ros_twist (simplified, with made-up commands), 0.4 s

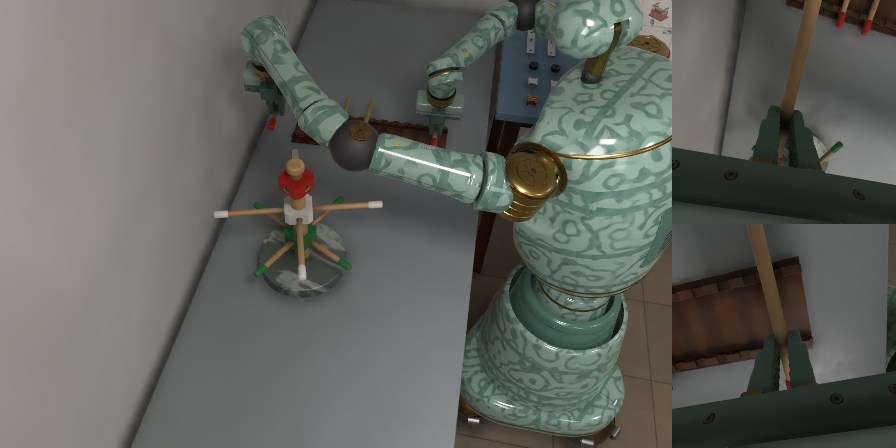R 473 -34 73, 9 -15 -99, -85 -53 0, 11. L 663 327 269, 9 -14 -99, -85 -52 0, 10. Base. Camera -185 1069 1232, 43 -47 -77, -75 -67 -1

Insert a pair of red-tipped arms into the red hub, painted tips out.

right_twist: {linear: {x: 0.000, y: 0.000, z: 0.000}, angular: {x: 0.00, y: 0.00, z: 0.00}}
right_gripper: {position: 0.000}
left_twist: {linear: {x: 0.000, y: 0.001, z: 0.000}, angular: {x: 0.00, y: 0.00, z: 0.00}}
left_gripper: {position: 0.000}
cmd_vel: {linear: {x: -0.073, y: 0.144}, angular: {z: 0.233}}
